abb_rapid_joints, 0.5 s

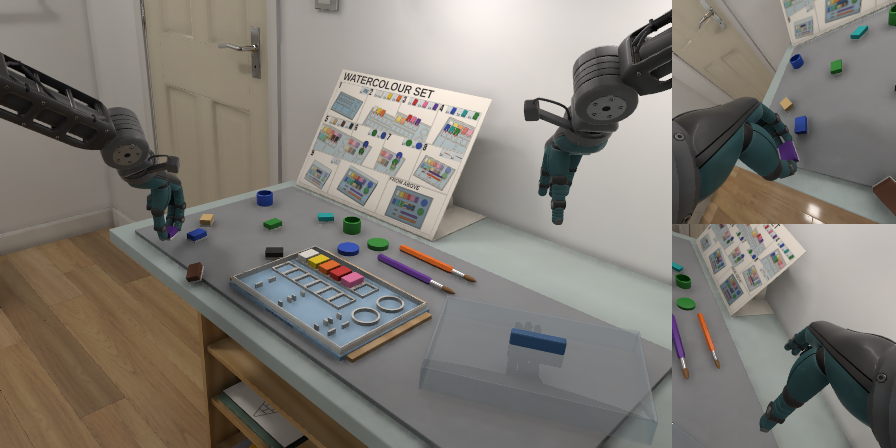R joints 3 84 -66 130 -14 -42 91, 286 -309 179, -1 0 -100, 99 14 -1, 96, tips 15 -12 123, 21 106 124, 4 106 125, -13 107 122. L joints -48 32 -7 110 -17 -30 56, 228 339 51, -1 0 -100, -99 -17 1, 27, tips 15 -26 124, 24 -67 126, 6 -68 125, -10 -40 59. Torso joints 556. Base. Camera -618 -257 507, 87 28 -41, 32 -95 3
T_ROB_R: MoveAbsJ [3.0,84.1,-65.8,130.4,-13.7,-41.5,90.8], vmax, fine, tool0;
T_ROB_R: g_MoveTo 96.0;
T_ROB_R: Set_thumb [15.0,-12.0,123.1];
T_ROB_R: Set_index [21.1,105.6,124.2];
T_ROB_R: Set_middle [4.0,106.3,125.3];
T_ROB_R: Set_ring [-12.5,106.7,121.6];
T_ROB_L: MoveAbsJ [-47.7,32.1,-6.8,109.8,-17.4,-29.6,56.1], vmax, fine, tool0;
T_ROB_L: g_MoveTo 27.1;
T_ROB_L: Set_thumb [14.9,-25.6,124.4];
T_ROB_L: Set_index [24.4,-67.2,125.8];
T_ROB_L: Set_middle [6.3,-68.3,125.2];
T_ROB_L: Set_ring [-9.9,-40.4,59.4];
Set_torso [555.7];
Set_base [0.0,0.0,0.0];

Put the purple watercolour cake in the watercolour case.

T_ROB_R: MoveAbsJ [3.0,84.0,-65.8,130.3,-13.8,-41.5,90.8], vmax, fine, tool0;
T_ROB_L: MoveAbsJ [-44.9,27.1,-18.9,114.5,-25.3,-34.8,49.1], vmax, fine, tool0;
T_ROB_L: g_MoveTo 12.6;
T_ROB_L: Set_thumb [16.8,-41.3,120.6];
T_ROB_L: Set_index [23.2,-58.5,123.7];
T_ROB_L: Set_middle [5.8,-62.0,123.1];
T_ROB_L: Set_ring [-9.9,-41.8,56.7];
Set_base [0.0,0.1,0.0];
